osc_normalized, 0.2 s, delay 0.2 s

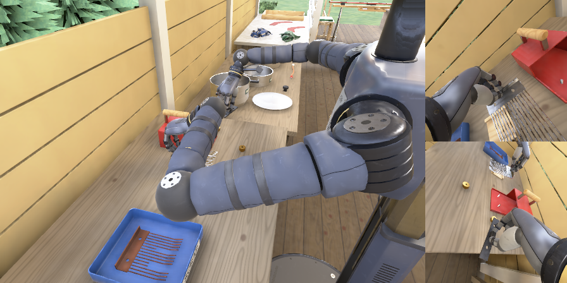R 529 -349 81, 0 0 -100, 20 98 0, 4, tips 15 33 124, 16 59 126, 7 45 63, -10 43 56, -22 42 51. L 567 26 108, 17 0 -98, -98 -1 -17, 0, tips 18 -42 125, 27 -54 125, 3 -52 125, -12 -50 121, -28 -52 109. Base. Camera 157 630 628, 35 -74 -57, -91 -42 0

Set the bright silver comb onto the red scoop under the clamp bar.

[0.000, 0.000, 0.000, 0.000, 0.000, 0.000, 1.00, 0.009, 0.001, 0.000, 0.000, 0.000, 0.000, 0.000, 0.000, 0.000, 0.000, 0.000, 0.000, 0.000, 0.000, 0.000, -0.009, -0.283, -0.011, 0.000, 0.000, 0.000, 1.00, 0.000, 0.000, 0.000, 0.000, 0.000, 0.000, 0.000, 0.000, 0.000, 0.000, 0.000, 0.000, 0.000, 0.000, 0.000, 0.000, 0.000, 0.000]
